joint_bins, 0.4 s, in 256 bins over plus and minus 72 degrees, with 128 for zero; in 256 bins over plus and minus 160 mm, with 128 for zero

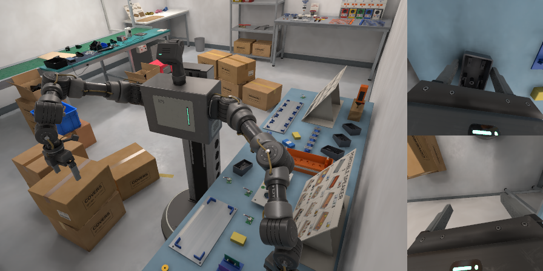R joints 119 28 -113 86 -84 26 144, 572 -269 235, 0 0 -100, 0 100 0, 110. L joints 95 47 -128 44 -66 27 70, 564 614 21, 0 0 -100, -38 -93 0, 73. Torso joints 680. Base. Camera 1016 604 931, -73 -37 -57, -42 91 -6

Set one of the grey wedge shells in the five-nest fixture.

128 128 128 128 128 128 128 255 128 128 128 127 128 128 128 107 128 128 128 128
